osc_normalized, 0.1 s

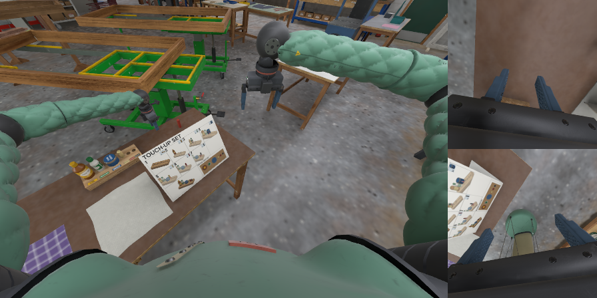R 621 -160 1289, 0 0 -100, 0 -100 0, 110. L 875 412 965, 0 0 -100, -72 -70 0, 48. Base. Head -3 52. Camera 141 -2 1640, 61 -3 -79, -5 -100 0

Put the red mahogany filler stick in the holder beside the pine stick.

[0.002, -0.001, -0.001, 0.000, 0.000, 0.000, -1.00, 0.102, -0.108, 0.001, 0.000, 0.000, 0.000, 0.12, 0.000, 0.000, 0.000, 0.000, 0.000]
